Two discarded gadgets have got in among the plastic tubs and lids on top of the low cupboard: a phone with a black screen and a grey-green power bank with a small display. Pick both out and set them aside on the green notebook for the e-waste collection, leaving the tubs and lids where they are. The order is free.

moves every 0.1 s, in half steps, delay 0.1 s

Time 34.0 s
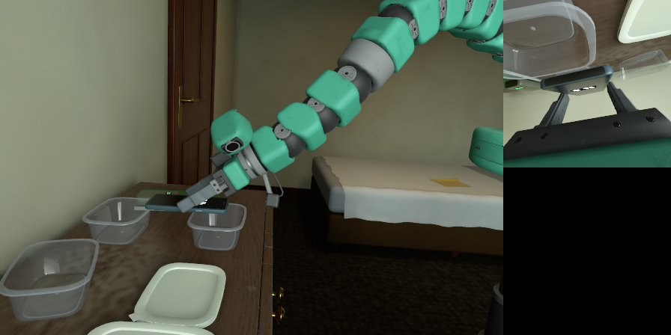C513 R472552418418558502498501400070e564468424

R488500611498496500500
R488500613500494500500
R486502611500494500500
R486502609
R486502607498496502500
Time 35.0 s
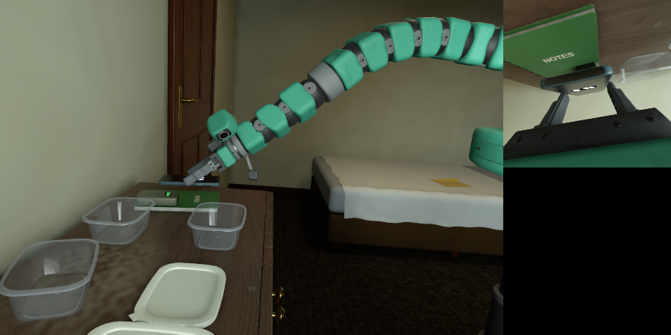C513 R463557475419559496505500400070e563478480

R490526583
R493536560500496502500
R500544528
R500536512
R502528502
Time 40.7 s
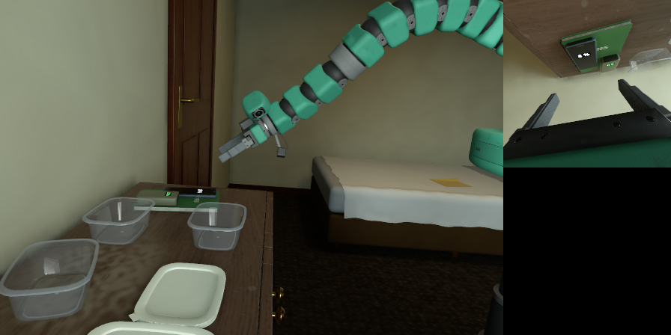C513 R481544493418558493508500400110e575462485

hold
hold
hold
hold
hold
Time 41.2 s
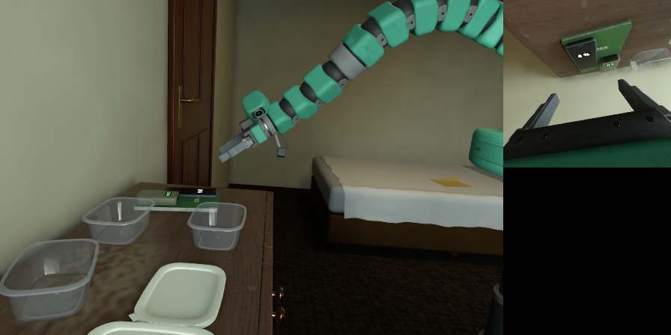C513 R481544493418558493508500400110e575462485

done
